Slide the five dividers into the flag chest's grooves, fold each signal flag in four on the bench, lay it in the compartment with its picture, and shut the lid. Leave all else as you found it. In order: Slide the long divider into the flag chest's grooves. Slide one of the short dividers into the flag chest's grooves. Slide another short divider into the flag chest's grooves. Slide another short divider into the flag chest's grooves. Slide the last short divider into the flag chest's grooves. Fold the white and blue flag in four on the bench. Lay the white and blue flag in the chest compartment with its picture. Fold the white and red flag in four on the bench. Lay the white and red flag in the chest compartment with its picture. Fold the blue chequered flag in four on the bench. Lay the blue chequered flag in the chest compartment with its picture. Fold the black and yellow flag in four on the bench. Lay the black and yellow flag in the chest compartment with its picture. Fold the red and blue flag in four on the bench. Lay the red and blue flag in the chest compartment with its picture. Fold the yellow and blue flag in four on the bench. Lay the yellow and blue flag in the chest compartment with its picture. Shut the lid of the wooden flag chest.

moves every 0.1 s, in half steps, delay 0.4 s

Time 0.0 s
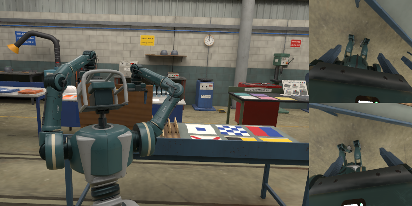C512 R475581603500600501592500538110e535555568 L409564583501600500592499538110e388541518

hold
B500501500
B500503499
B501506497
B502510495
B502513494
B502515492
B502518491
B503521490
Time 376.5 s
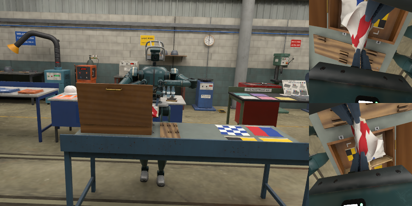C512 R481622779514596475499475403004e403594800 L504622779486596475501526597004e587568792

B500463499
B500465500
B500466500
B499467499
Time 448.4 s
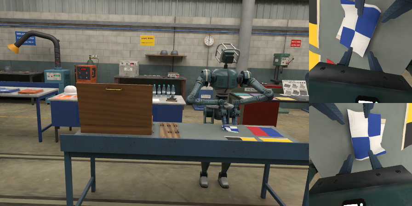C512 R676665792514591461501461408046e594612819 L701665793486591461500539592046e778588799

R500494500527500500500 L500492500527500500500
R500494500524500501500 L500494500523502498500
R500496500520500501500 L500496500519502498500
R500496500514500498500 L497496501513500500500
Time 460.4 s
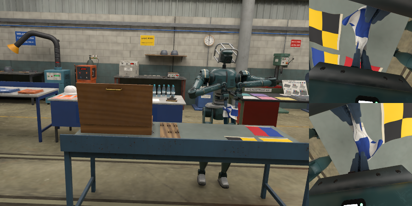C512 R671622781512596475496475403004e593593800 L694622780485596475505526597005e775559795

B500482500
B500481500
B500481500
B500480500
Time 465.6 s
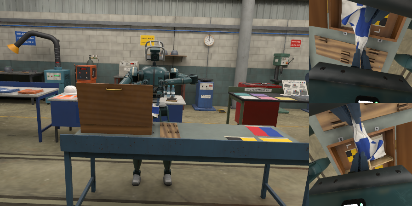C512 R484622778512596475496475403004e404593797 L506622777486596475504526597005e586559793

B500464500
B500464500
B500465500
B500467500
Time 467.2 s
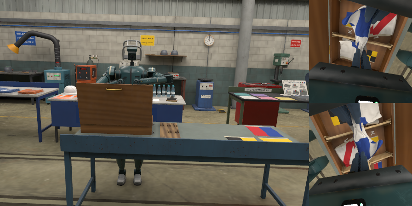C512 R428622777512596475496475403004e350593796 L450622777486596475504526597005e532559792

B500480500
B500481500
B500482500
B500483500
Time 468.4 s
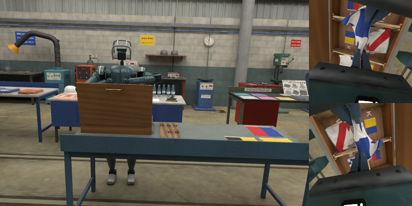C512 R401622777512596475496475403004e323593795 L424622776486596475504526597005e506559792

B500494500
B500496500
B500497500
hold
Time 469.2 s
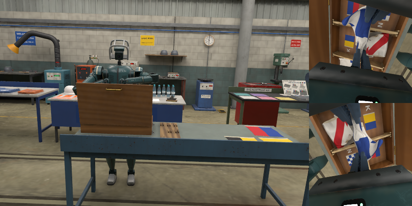C512 R396622777512596475496475403004e318593795 L419622776486596475504526597005e501559791

R470502503498500499500 L470502503
R460504505 L461502503497500501500
R448504506496502500500 L451502505496502500500
R442502505 L442504505
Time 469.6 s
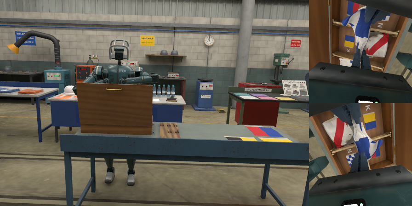C512 R396622777512596475496475403004e318593796 L418622776486596475504526597005e500559791

R437502505497502501500 L437504507497500501500
R438504508496500500500 L437504505496500503500
R441506507496500500500 L440506504495502502500
R442512505495502502500 L440510504495502502500
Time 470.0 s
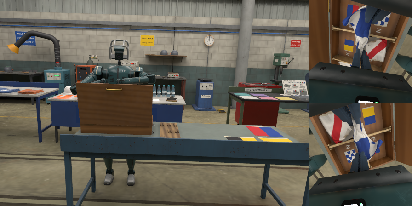C512 R385623778512595473495473404004e305592803 L408623777486595474505527596005e488560786

R446522505493502501500 L445522504493502501500e445510493
R455534505490502502500 L454536502490502502500e448512497
R470548501488502501500 L470548501486502502500e467524499
R487556498487502500500 L487556496485502504500e479532503
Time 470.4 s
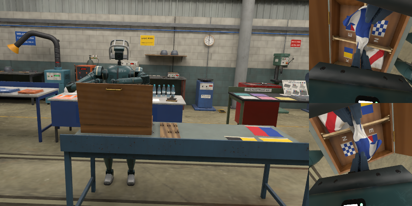C512 R374624779513595470495471405004e295589811 L396624777485595472505529595005e478562784

R495560493484502501500 L493560492485502504500
R496560489484502501500 L497560488486502502500
R498558486486500502500 L498558486487500500500
R500558487488500501500 L499560488488500501500
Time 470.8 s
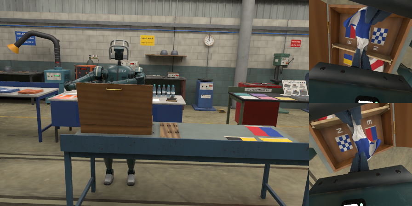C512 R364632779511592462493463407004e286589824 L386633777484592464507537593005e466567783

R500554504 L500556504
R500550527503500499500 L501550525500500500500
R500546540507500499500 L500546540506500501500
R500546547509500500500 L501544547509500500500
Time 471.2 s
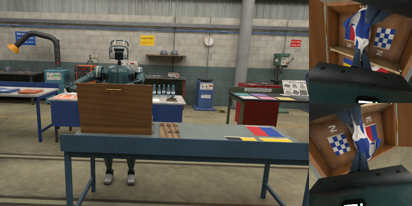C512 R363645776510587452494453412004e287594827 L385646775483588455507547588005e464575784

R500544549516500499500 L500544549516500499500e492524507
R500542549521500499500 L501542547521500497500
R500536542521500499500 L502536541521500497500
R499528533519500498500 L501528534519500498500
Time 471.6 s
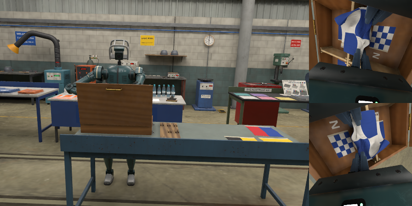C512 R363655781511588454493454411004e287596831 L385656779482588456507546588005e463581785

R501520525514500498500 L501520525514500498500
R500514518512500499500 L500514518510500498500
R500508509 L500508509
L499504502503500499500
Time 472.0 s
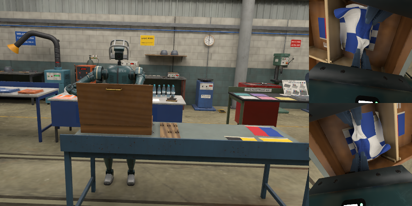C512 R363665792511594467493468406004e287598833 L385665790484594469507532594005e461587787

hold
L500500500
hold
hold
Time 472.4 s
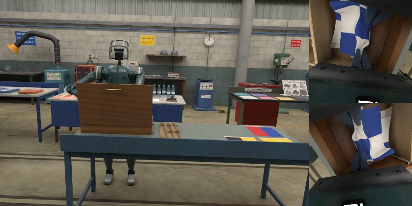C512 R363667795512596473493474404004e287598833 L385668793484595475507527596005e461588788

R500500500500500500522 L502500501500500500521
L502498501
R500498500
L498496499
hold
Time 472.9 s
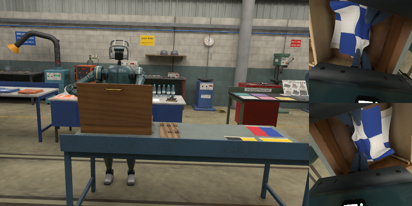C512 R363667795512596473493474404007e287598833 L385668793484596475507526596008e461588788

hold
hold
R499488502 L502490501
R498476504 L502478501
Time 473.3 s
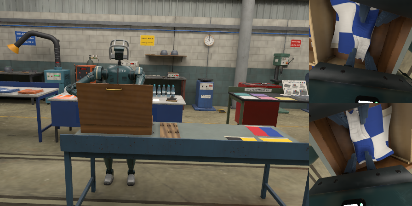C512 R363667795512596473493474404026e287598833 L385668793485596475507526596026e461588788

R496464503 L502466501
R497456501 L503456504
R498444499502500501500 L508442502
R498436495 L513436495e518458486
R501442480503498504500e501480471 L526444479504496497500e527454486
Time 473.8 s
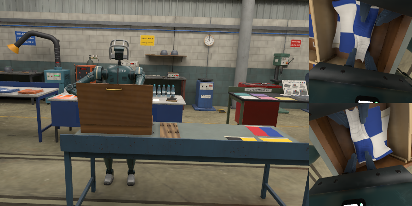C512 R363665796512596473493474404026e286597833 L385665793484596475508526596026e461587787

R501456465504498506500 L538456463505494494500
R505468453505498507500 L545466453504494493500
R505474449505498507500 L549474450504494493500
R504478446505496507500 L551478449504494493500
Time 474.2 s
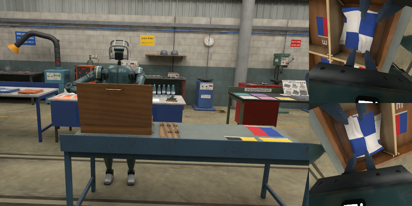C512 R362651795511596474493475404026e285592830 L388652793484596475507526596026e466578784

R505480444505496507500 L550480447504494493500
R507480445504498506500 L550482449504494491500
R506480447504498506500 L549480450504494491500
R503484453504498506500 L543482457504496493500
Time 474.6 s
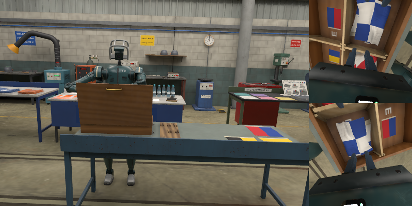C512 R363645786508597477495477403026e288592823 L396645785490597478504523597026e473572784

R504486460504498506500 L536486462503496495500
R503490470502498505500 L527490473502496496500
R502492479501498503500 L520492481
R501496489 L511496492501500498500
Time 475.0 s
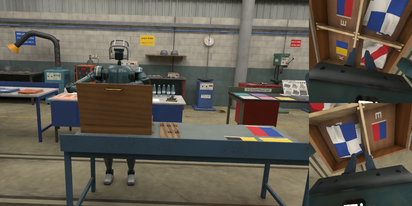C512 R365640773503598481499481402026e295591812 L409640773497598481501519598026e484566785

hold
L498500499
hold
hold
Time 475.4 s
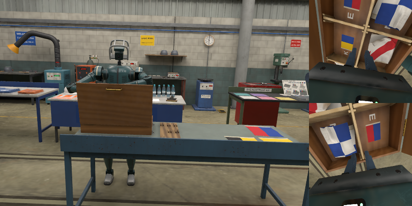C512 R366638767500599483501483401026e298591809 L414638768499598482499517598026e487565786

hold
hold
B500501500
B500503500
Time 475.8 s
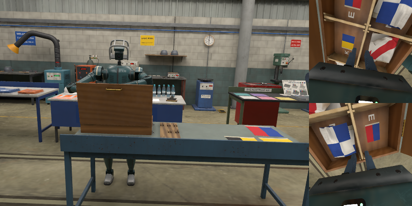C512 R366637767500599483501483401026e298591809 L414638767500599483500517599026e487565786

B500504500
B500505500
B500506500
B500508500
B500509500
B500511500
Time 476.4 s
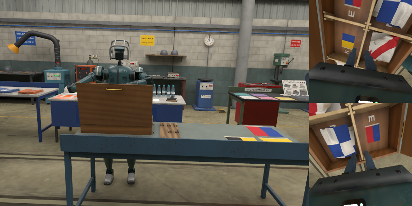C512 R367637767500599483501483401026e299591809 L416638767500599483500517599026e488565786

B500512500
B500513500
B500514500
B500515500
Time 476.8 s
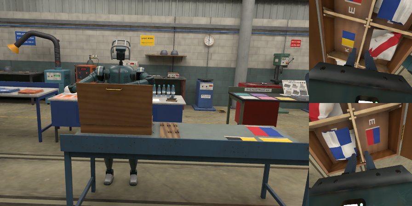C512 R370637767500599483501483401026e302591809 L419638767500599483500517599026e491565786

B500517500
B500518500
B500519499
B500520499
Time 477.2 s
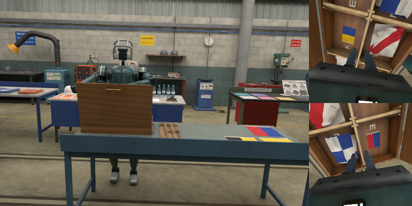C512 R376638767500599483501483401026e308591809 L425638767500599483500517599026e496565786

B500522500
B500523500
B500524500
B500524500
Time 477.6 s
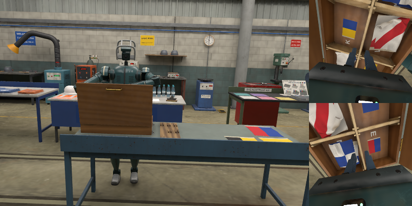C512 R384637767500599483501483401026e316591809 L433638768500599483500517599026e504565786

B500525500
B501527500
B501528500
B500529500
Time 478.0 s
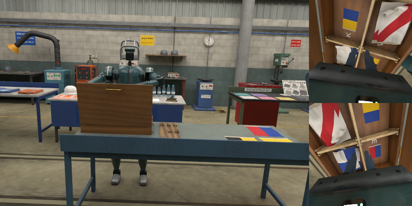C512 R394637768500599483501483401026e325591809 L443638768500599483500517599026e514565786

B500529499
B500530499
B500531500
B500532500
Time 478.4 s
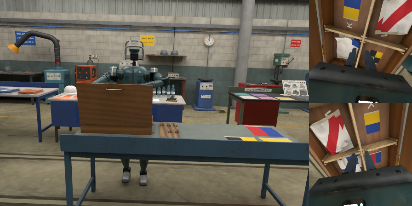C512 R406638767500599483501483401026e337591809 L455638768500599483500517599026e526565786

B500534500
B500534500
B500535500
B500536500
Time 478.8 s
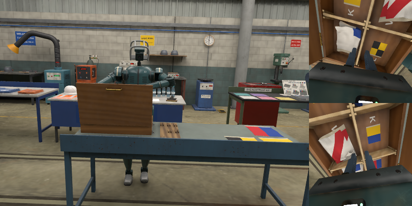C512 R421638768500599483500483401026e354591810 L470638768500599483500517599026e542565786

B500537499
B500537499
B500538500
B500538500
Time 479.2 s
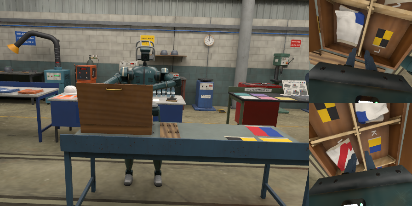C512 R436637768500599483500483401026e369591810 L485638768500599483500517599026e557565787

B501538500
B501538500
B500539500
B500540499
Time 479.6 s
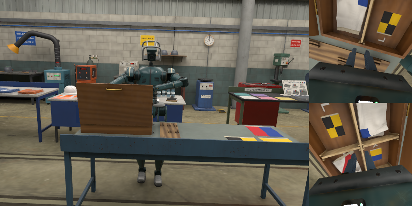C512 R451637768500599483500483401026e381591810 L500638768500599483500517599026e570565787

B500540499
B500540500
B500541500
B500541500
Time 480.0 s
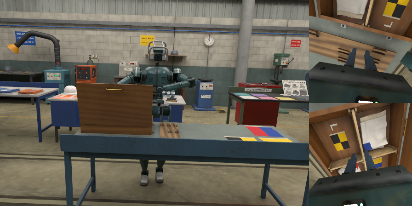C512 R468638768500599483500483401026e398591810 L516638768500599483500517599026e586565787

B500541500
B500541500
B500541499
B500541499
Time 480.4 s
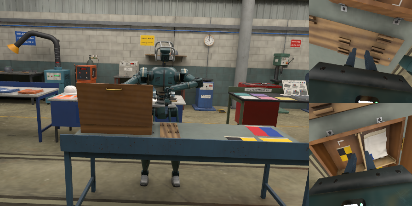C512 R485637769500599483500483401026e416591811 L534638769500599483500517599026e604565787

B500541500
B501541500
B501541500
B500541500
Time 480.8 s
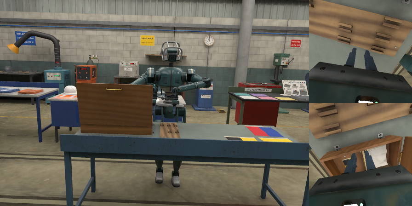C512 R503637769500599483500483401026e434591811 L552638769500599483500517599026e622565787

B500541500
B500542499
B500541499
B500540500
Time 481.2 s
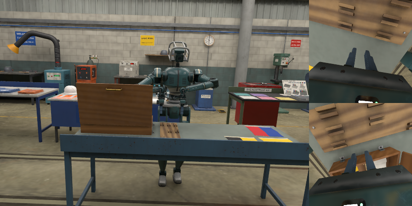C512 R521638769500599483500483401026e452591811 L570638769500599483500517599026e640565787

B500539500
B500539500
B500540499
B500539500
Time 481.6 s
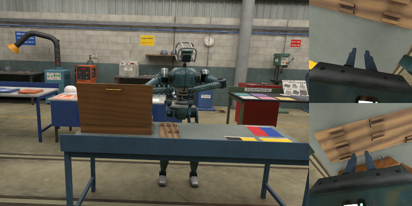C512 R541637769500599483500483401026e474591812 L590638769500599483500517599026e662565787

B500538500
B500537500
B501537499
B501537499
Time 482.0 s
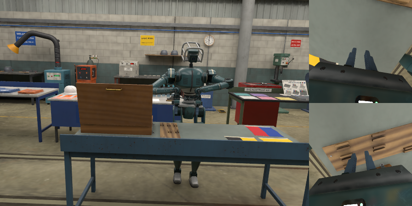C512 R556637769500599483500483401026e487591812 L605638769500599483501517599026e675565787

B500536500
B500535500
B500534500
B500533500
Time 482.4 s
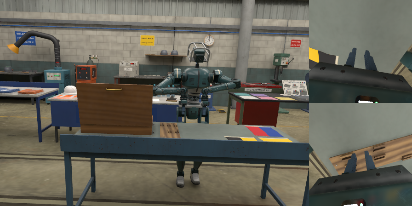C512 R574637769500599483500483401026e507591812 L623638769500599483501517599026e695565787

B500533500
B500532500
B500531500
B500531499
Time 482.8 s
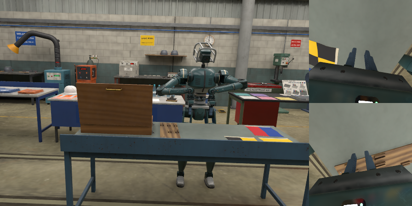C512 R588637769500599483500483401026e519591812 L636638769500599483501517599026e707565787

B500530499
B500528500
B500527500
B500526500
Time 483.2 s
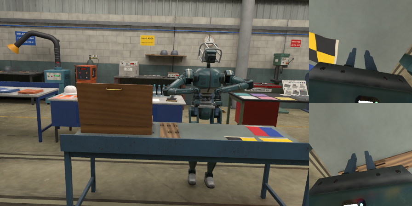C512 R601637770500599483500483401026e533591812 L650638769500599483501517599026e721565787

B500525500
B500525500
B500524500
B501522500
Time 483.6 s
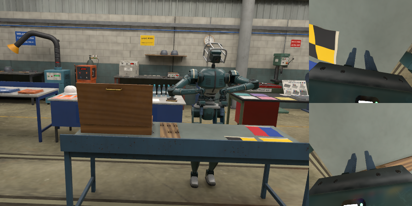C512 R614637770500599483499483401026e545591812 L663638769500599483501517599026e733565787

B501521500
B500520499
B500519499
B500518500
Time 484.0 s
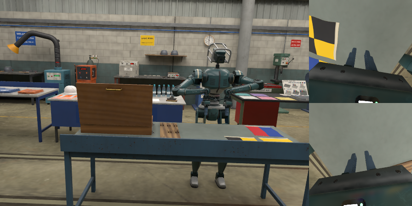C512 R624637770500599483499483401026e556591812 L673638769499599483501517599026e744565787

B500516500
B500515500
B500514500
B500512500
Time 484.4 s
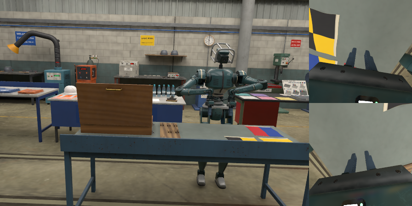C512 R633637770500599483499483402026e565591812 L682638769499599483501517599026e753565787

B500511500
B500510500
B500509500
B500507500
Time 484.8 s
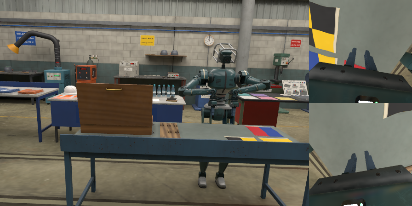C512 R640637770500599483499483401026e573591812 L689638769499599483501517599026e761565787

B500506500
B500505500
B500504500
hold
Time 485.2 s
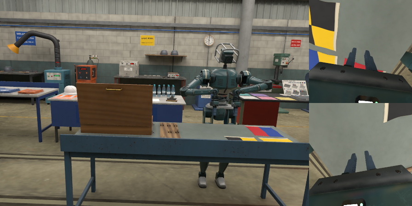C512 R644637770500599483499483401026e577591812 L693638769499599483501517599026e765565787

hold
hold
R503504490498500499540 L503504488498500499540
R509508478497500501540 L509508478497500501540
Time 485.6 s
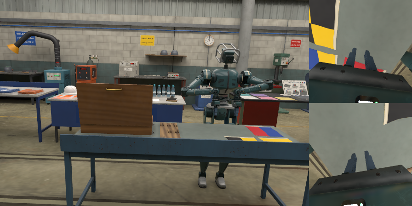C512 R645637770500599483499483401026e578591812 L694638769499599483501517599026e766565787

R515514465496500500540 L513512464496500500540
R517516455494502499500 L518516453494502499535
R521520443491502500500 L521520439491502500500
R526524433490502502500 L525522430490502502500
